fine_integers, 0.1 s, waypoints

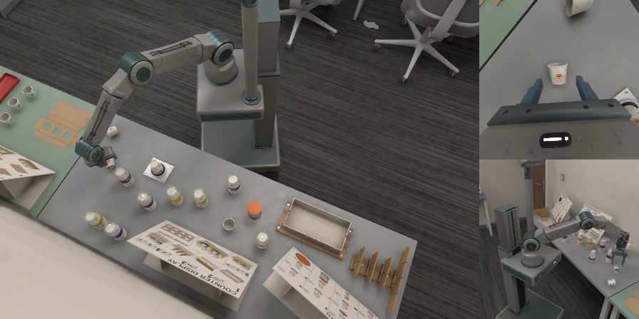R 567 400 71, 9 -23 -97, -92 -40 1, 67. Base. Camera -50 1038 1443, 2 -41 -91, -100 3 -4
56731,40036,7087,24916,-16319,3129,6708,0,0,0

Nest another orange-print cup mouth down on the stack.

57102,39546,4770,24924,-16328,3133,6708,17,1,-12
